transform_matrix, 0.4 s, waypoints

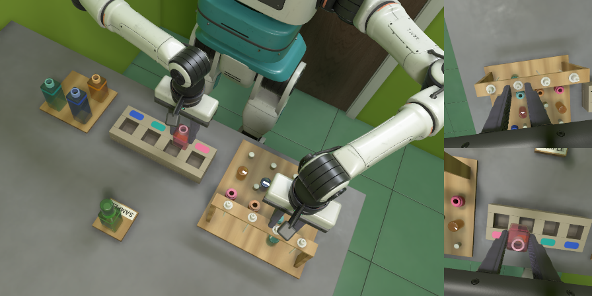R 432 31 128, -1 -1 -100, 6 -100 1, 38. L 530 333 177, 0 0 -100, 6 -100 0, 26. Base. Camera 869 256 1008, -46 -13 -88, -49 86 13
right matrix: 0.998 0.060 -0.006 0.432 0.060 -0.998 -0.006 0.031 -0.007 0.005 -1.000 0.128; gripper: 0.038
left matrix: 0.998 0.063 -0.001 0.530 0.063 -0.998 -0.002 0.333 -0.001 0.002 -1.000 0.177; gripper: 0.026
base: 0.000 0.000 0.000

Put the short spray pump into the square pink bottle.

right matrix: 0.998 0.061 0.001 0.436 0.061 -0.998 0.001 0.075 0.001 -0.001 -1.000 0.104; gripper: 0.033
left matrix: 0.998 0.063 -0.003 0.530 0.063 -0.998 -0.003 0.333 -0.003 0.003 -1.000 0.177
